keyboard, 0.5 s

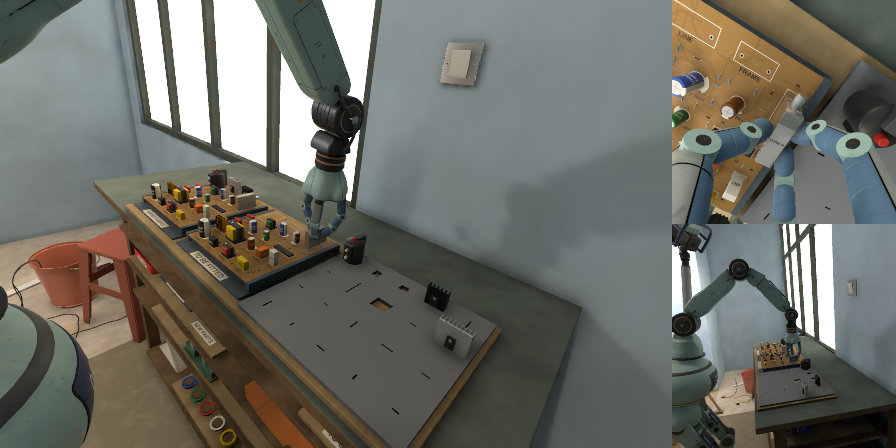R -9 315 632, -7 100 7, 72 10 -68, 16, tips 0 -19 147, 11 7 146, -13 8 146. Base. Camera 1197, 4 42 91, 100 -9 0

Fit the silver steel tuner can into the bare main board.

> a1 f5 w2 k3 e1 l1 x15
